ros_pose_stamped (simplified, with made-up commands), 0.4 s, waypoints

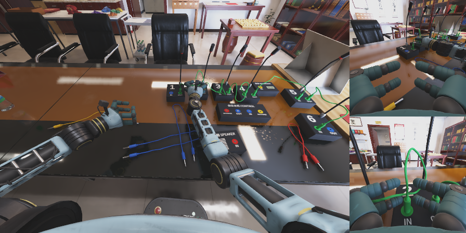R 758 -80 90, 100 -9 -1, -9 -100 1, 20, tips 19 -20 107, 19 16 107, -19 17 107, -19 -17 107. L 479 213 137, 82 -55 -17, -56 -83 -1, 24, tips 19 20 109, 19 -20 109, -19 -21 109, -19 20 109. Base. Head 4 50. Camera 130 7 509, 64 4 -77, 7 -100 0
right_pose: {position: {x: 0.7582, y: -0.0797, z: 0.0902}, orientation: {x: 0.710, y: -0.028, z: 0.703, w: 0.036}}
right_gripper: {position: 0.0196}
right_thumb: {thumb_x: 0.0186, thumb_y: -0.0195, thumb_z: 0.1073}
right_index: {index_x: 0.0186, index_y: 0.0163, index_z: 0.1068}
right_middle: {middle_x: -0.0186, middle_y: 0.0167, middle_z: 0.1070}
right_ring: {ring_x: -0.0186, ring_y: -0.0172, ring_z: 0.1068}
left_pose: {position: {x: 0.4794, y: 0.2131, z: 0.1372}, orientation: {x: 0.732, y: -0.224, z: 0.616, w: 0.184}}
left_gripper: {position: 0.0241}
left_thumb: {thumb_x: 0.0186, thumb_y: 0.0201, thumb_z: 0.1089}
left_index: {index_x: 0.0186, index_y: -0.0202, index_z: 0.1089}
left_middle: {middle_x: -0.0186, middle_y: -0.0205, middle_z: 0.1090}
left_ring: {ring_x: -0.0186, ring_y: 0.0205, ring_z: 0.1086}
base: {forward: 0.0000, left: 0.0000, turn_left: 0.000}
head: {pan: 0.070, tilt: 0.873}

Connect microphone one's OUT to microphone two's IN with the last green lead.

right_pose: {position: {x: 0.7584, y: -0.0798, z: 0.0897}, orientation: {x: 0.709, y: -0.027, z: 0.704, w: 0.035}}
right_gripper: {position: 0.0069}
right_thumb: {thumb_x: 0.0186, thumb_y: -0.0127, thumb_z: 0.1057}
right_index: {index_x: 0.0186, index_y: 0.0108, index_z: 0.1059}
right_middle: {middle_x: -0.0186, middle_y: 0.0102, middle_z: 0.1055}
right_ring: {ring_x: -0.0186, ring_y: -0.0103, ring_z: 0.1059}
left_pose: {position: {x: 0.4787, y: 0.2134, z: 0.1373}, orientation: {x: 0.730, y: -0.225, z: 0.617, w: 0.188}}
left_gripper: {position: 0.0253}
left_thumb: {thumb_x: 0.0186, thumb_y: 0.0205, thumb_z: 0.1090}
left_index: {index_x: 0.0186, index_y: -0.0210, index_z: 0.1089}
left_middle: {middle_x: -0.0186, middle_y: -0.0214, middle_z: 0.1090}
left_ring: {ring_x: -0.0186, ring_y: 0.0202, ring_z: 0.1085}
base: {forward: 0.0001, left: -0.0001, turn_left: 0.000}
head: {pan: 0.073, tilt: 0.873}
